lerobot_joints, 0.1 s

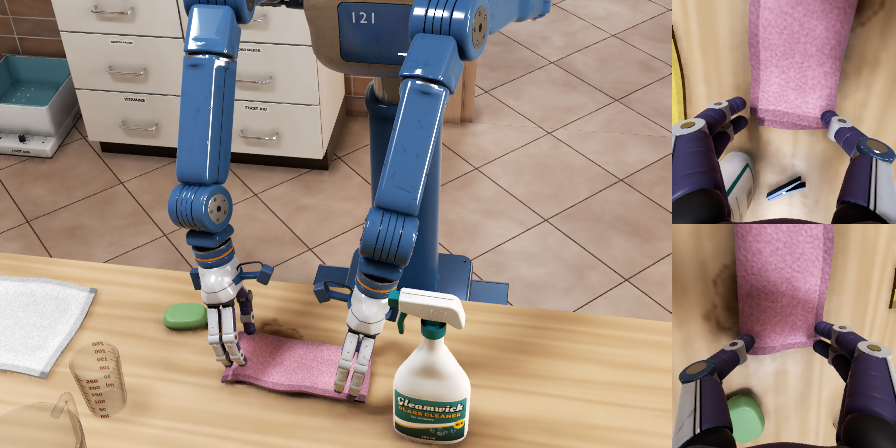R joints 119 -3 79 28 -28 -22, 668 -151 34, 22 21 -95, 97 0 23, 66, tips 0 -42 146, 12 41 147, -12 41 146. L joints 113 -17 62 25 -37 -3, 686 29 34, 18 -21 -96, -98 0 -18, 83, tips 0 51 145, 12 -49 147, -12 -50 146. Torso joints 777. Camera 1586 227 1113, -73 -17 -66, -19 98 -5
{"right_j1.pos": 119.3, "right_j2.pos": -3.4, "right_j3.pos": 78.9, "right_j4.pos": 28.4, "right_j5.pos": -28.4, "right_j6.pos": -22.2, "right_grip.pos": 52, "right_thumb_x.pos": 0.0, "right_thumb_y.pos": -42.0, "right_thumb_z.pos": 145.7, "right_index_x.pos": 11.5, "right_index_y.pos": 41.0, "right_index_z.pos": 146.5, "right_middle_x.pos": -11.5, "right_middle_y.pos": 41.1, "right_middle_z.pos": 146.4, "left_j1.pos": 113.0, "left_j2.pos": -17.3, "left_j3.pos": 62.4, "left_j4.pos": 24.7, "left_j5.pos": -37.4, "left_j6.pos": -2.6, "left_grip.pos": 66, "left_thumb_x.pos": 0.0, "left_thumb_y.pos": 50.7, "left_thumb_z.pos": 145.4, "left_index_x.pos": 11.5, "left_index_y.pos": -49.2, "left_index_z.pos": 146.5, "left_middle_x.pos": -11.5, "left_middle_y.pos": -49.6, "left_middle_z.pos": 146.3, "t1.pos": 777.5}

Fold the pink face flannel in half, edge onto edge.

{"right_j1.pos": 118.7, "right_j2.pos": -3.5, "right_j3.pos": 78.7, "right_j4.pos": 28.8, "right_j5.pos": -27.9, "right_j6.pos": -22.4, "right_grip.pos": 52, "right_thumb_x.pos": 0.0, "right_thumb_y.pos": -41.9, "right_thumb_z.pos": 145.8, "right_index_x.pos": 11.5, "right_index_y.pos": 41.2, "right_index_z.pos": 146.6, "right_middle_x.pos": -11.5, "right_middle_y.pos": 41.4, "right_middle_z.pos": 146.7, "left_j1.pos": 112.7, "left_j2.pos": -17.3, "left_j3.pos": 62.9, "left_j4.pos": 24.9, "left_j5.pos": -36.2, "left_j6.pos": -2.9, "left_grip.pos": 66, "left_thumb_x.pos": 0.0, "left_thumb_y.pos": 50.9, "left_thumb_z.pos": 145.4, "left_index_x.pos": 11.5, "left_index_y.pos": -49.6, "left_index_z.pos": 146.5, "left_middle_x.pos": -11.5, "left_middle_y.pos": -49.3, "left_middle_z.pos": 146.6, "t1.pos": 777.5}
